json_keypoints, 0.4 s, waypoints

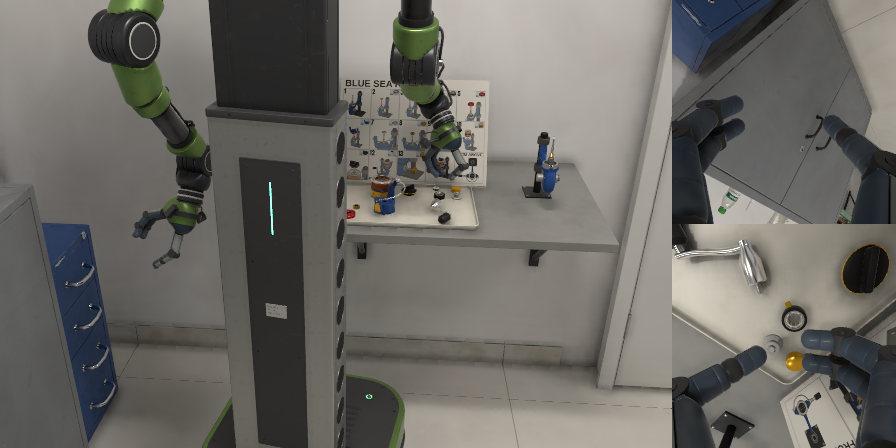R 407 -273 823, -3 -5 -100, 58 82 -5, 28, tips 0 -23 129, 12 22 131, -12 22 131. L -82 341 784, -23 66 -72, -54 -70 -47, 72, tips 0 45 145, 12 -44 146, -12 -44 146. Base. Camera -1352 -450 1567, 86 23 -45, 26 -97 0
{"right": {"points": [410.0, -267.2, 943.0, 392.9, -292.3, 824.5, 420.6, -253.3, 821.9], "thumb": [0.0, -23.0, 129.4], "index": [11.5, 22.0, 130.6], "middle": [-11.5, 22.0, 130.7]}, "left": {"points": [-54.4, 261.4, 870.0, -106.6, 308.6, 762.3, -56.7, 372.9, 805.9], "thumb": [0.0, 45.3, 145.3], "index": [11.5, -44.3, 146.1], "middle": [-11.5, -43.9, 146.1]}, "base": [0.0, 0.0, 0.000]}

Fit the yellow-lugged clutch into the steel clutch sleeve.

{"right": {"points": [411.4, -255.4, 891.7, 393.5, -279.3, 773.0, 422.5, -240.6, 770.7], "thumb": [0.0, -22.9, 129.4], "index": [11.5, 22.3, 130.5], "middle": [-11.5, 22.1, 130.6]}, "left": {"points": [-54.4, 261.3, 870.0, -106.6, 308.3, 762.2, -56.5, 372.9, 806.1], "thumb": [0.0, 45.6, 145.3], "index": [11.5, -44.6, 146.2], "middle": [-11.5, -44.2, 146.1]}}
